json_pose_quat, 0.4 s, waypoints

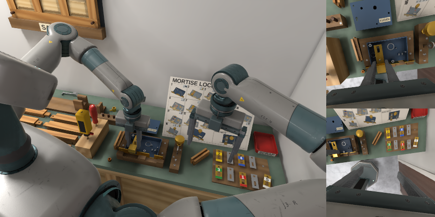R 446 -273 268, 0 0 -100, 0 -100 0, 128. L 469 45 79, 0 1 -100, 27 -96 -1, 32. Base. Camera -41 -332 805, 69 34 -64, 47 -88 5
{"right": {"position": [0.446, -0.273, 0.268], "rotation": [0.001, -1.000, 0.000, 0.001], "gripper": 0.128}, "left": {"position": [0.469, 0.045, 0.079], "rotation": [0.003, -0.991, -0.137, -0.001], "gripper": 0.032}, "base": [0.000, 0.000, 0.000]}

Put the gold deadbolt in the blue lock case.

{"left": {"position": [0.469, 0.045, 0.074], "rotation": [0.003, -0.991, -0.132, -0.001], "gripper": 0.023}, "base": [0.000, 0.000, 0.001]}
